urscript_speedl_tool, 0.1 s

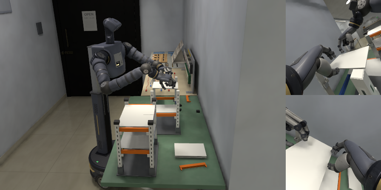R 156 598 1691, 28 93 23, 96 -27 -7, 40, tips 15 19 124, 24 74 125, 7 74 125, -10 40 66, -21 39 60. L 156 585 1829, 21 70 -69, -36 71 61, 40, tips 15 -19 124, 23 -74 125, 6 -74 125, -10 -40 66, -22 -39 60. Base. Camera 903, -1 36 93, 100 4 0

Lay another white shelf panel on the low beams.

speedl(in_tool([-0.017, -0.047, 0.165, 0.02, -0.01, -0.06]), a=5) # right
rq_move(152) # right
set_thumb([-0.001, -0.010, 0.009]) # right
set_index([0.000, 0.000, 0.000]) # right
set_middle([0.000, 0.000, 0.000]) # right
set_ring([0.000, 0.000, 0.000]) # right
set_little([0.000, 0.000, 0.000]) # right
speedl(in_tool([-0.028, 0.138, 0.103, 0.00, 0.00, 0.00]), a=5) # left
rq_move(189) # left
set_thumb([0.000, 0.000, 0.000]) # left
set_index([0.000, 0.000, 0.000]) # left
set_middle([0.000, 0.000, 0.000]) # left
set_ring([0.000, 0.000, 0.000]) # left
set_little([0.000, 0.000, 0.000]) # left
set_base([0.000, 0.000, 0.00])
